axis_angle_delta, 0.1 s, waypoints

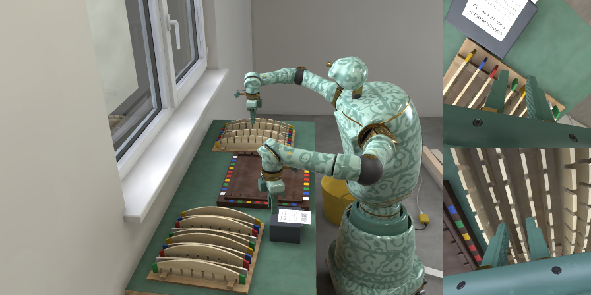R 552 -368 138, 1 0 -100, -20 -98 0, 25. L 535 439 165, -1 1 -100, -20 98 1, 25. Base. Camera 654 1621 1001, 3 -89 -45, -100 0 -6

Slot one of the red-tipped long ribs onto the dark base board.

right position: 0.0 0.3 -3.8; rotation: 0.55 0.15 0.82 0.8
left position: 0.0 0.0 -0.1; rotation: 0.27 -0.48 -0.84 0.4
